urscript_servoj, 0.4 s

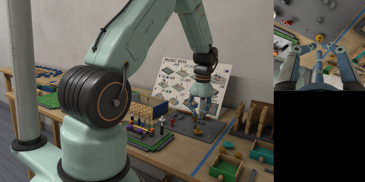R joints 4 36 98 0 42 85, 525 -34 100, 0 0 -100, 2 -100 0, 17, tips 0 -17 146, 14 8 147, -14 8 147. Torso joints 322. Base. Camera -289 -337 466, 75 59 -30, 62 -78 1
servoj([0.0633, 0.6327, 1.7050, 0.0036, 0.7338, 1.4863])
rq_move(225)
set_thumb([0.000, -0.017, 0.146])
set_index([0.014, 0.008, 0.147])
set_middle([-0.014, 0.008, 0.147])
set_torso([0.322])
set_base([0.000, 0.000, 0.0000])

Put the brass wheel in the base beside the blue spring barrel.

servoj([0.0608, 0.7049, 1.7018, -0.0070, 0.6711, 1.4881])
rq_move(213)
set_thumb([0.000, -0.020, 0.147])
set_index([0.017, 0.010, 0.147])
set_middle([-0.017, 0.010, 0.147])
